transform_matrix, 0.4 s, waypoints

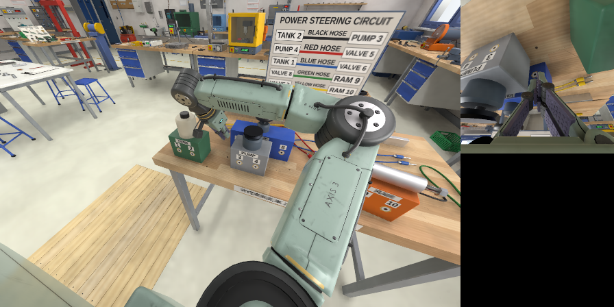R 684 230 125, 50 -18 -85, 34 94 0, 0. Base. Head 22 42. Camera 233 31 473, 69 27 -67, 37 -93 0
matrix: -0.797 0.344 0.497 0.684 0.290 0.939 -0.184 0.230 -0.530 -0.003 -0.848 0.125; gripper: 0.000
base: 0.000 0.000 0.000
head: 0.380 0.740

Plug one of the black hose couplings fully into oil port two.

matrix: -0.798 0.340 0.497 0.684 0.289 0.940 -0.180 0.231 -0.529 0.000 -0.849 0.118
